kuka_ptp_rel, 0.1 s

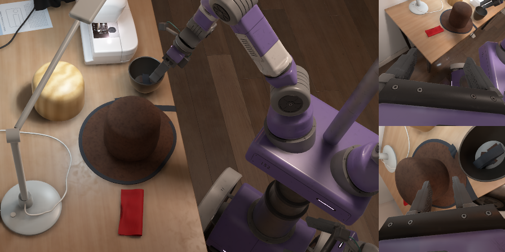R joints 62 21 -45 126 89 54 85, 86 -567 906, 54 -26 -80, -84 -21 -50, 42. L joints -1 19 0 99 35 69 74, 434 51 1160, -5 -80 -60, -100 6 1, 94. Torso joints 237. Camera 1076 -68 2318, -53 -18 -83, -54 82 16

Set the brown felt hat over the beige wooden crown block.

R: PTP_REL {A1 -0.09, A2 -0.35, A3 0.32, A4 1.35, A5 0.18, A6 0.74, A7 2.83}
